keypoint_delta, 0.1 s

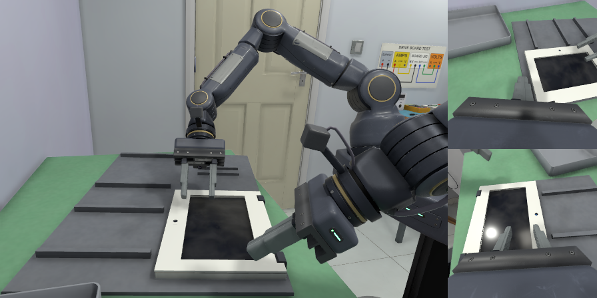R -42 286 572, 3 66 -75, -100 0 -3, 46. L 56 247 338, -73 67 15, 20 0 98, 0. Camera 341, 1 31 95, 100 -4 0

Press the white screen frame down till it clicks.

R526501548502500499502500499 L469527534500500499500500499
